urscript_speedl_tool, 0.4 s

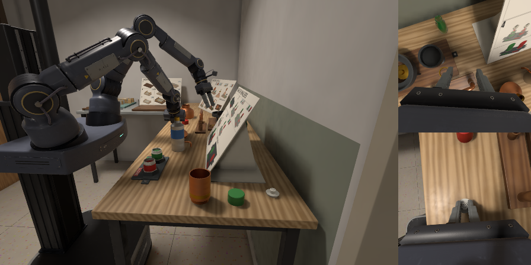R -127 313 1062, 4 89 45, 99 0 -10, 15. L 61 179 1068, 36 91 -20, -48 -1 -88, 53. Base. Camera 337, 0 30 95, 100 0 0

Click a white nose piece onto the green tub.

speedl(in_tool([-0.014, -0.024, -0.121, -0.03, 0.00, 0.06]), a=5) # right
rq_move(255) # right
speedl(in_tool([0.000, 0.000, 0.000, 0.00, 0.00, 0.00]), a=5) # left
rq_move(132) # left
set_base([0.000, 0.000, 0.000])
